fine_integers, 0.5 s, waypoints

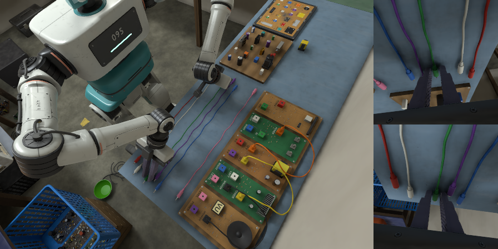R 409 -280 17, -1 -57 -82, 100 -3 0, 18. L 420 242 17, 1 57 -82, -100 2 0, 19. Base. Camera 681 -287 745, -34 32 -89, 81 58 -10
40879,-28042,1671,19001,18488,-5991,1850,42011,24227,1669,-18482,18923,5802,1850,0,0,0

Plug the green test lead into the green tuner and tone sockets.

40876,-28045,1572,18996,18484,-5984,46,42021,24216,1676,-18473,18929,5763,0,-22,2,0
